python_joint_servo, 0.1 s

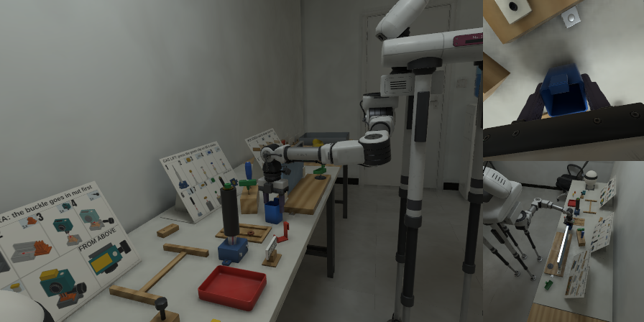R joints -93 82 96 105 99 87 90, 614 308 53, 0 -1 -100, -97 22 0, 55. Torso joints 657. Base. Camera 259 1381 517, 40 -89 -23, -92 -39 -7
arm.servo_j([-1.620, 1.429, 1.671, 1.839, 1.727, 1.514, 1.568])
arm.gripper.move(0.055)
torso.move(0.657)
base.move(0.000, 0.000, 0.000)

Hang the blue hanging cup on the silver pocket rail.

arm.servo_j([-1.624, 1.438, 1.660, 1.850, 1.716, 1.523, 1.549])
arm.gripper.move(0.045)
